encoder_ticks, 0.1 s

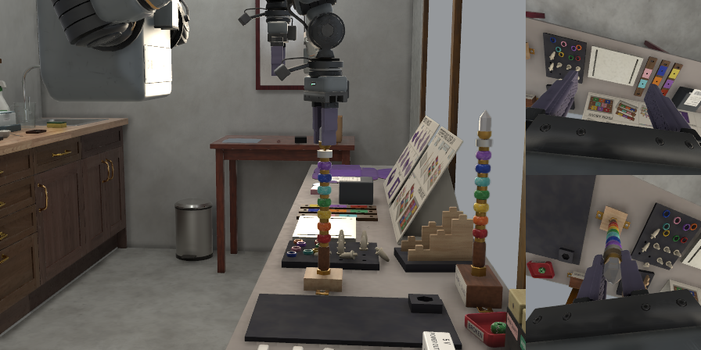R joints 112 7 -106 103 -72 18 159, 415 19 1103, 0 0 -100, -45 89 0, 24. L joints 17 131 -8 130 -71 37 127, 295 446 1234, 0 0 -100, 0 100 0, 94. Torso joints 656. Base. Camera 409 -1334 1242, -9 98 -15, 100 9 0
3325,2127,839,3217,1231,2257,3853,24,2244,3541,1957,3525,1237,2473,3490,94,656,0,0,2048

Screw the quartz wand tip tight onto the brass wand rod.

3315,2129,850,3215,1217,2250,3936,39,2244,3541,1956,3525,1237,2473,3491,94,656,0,0,2048
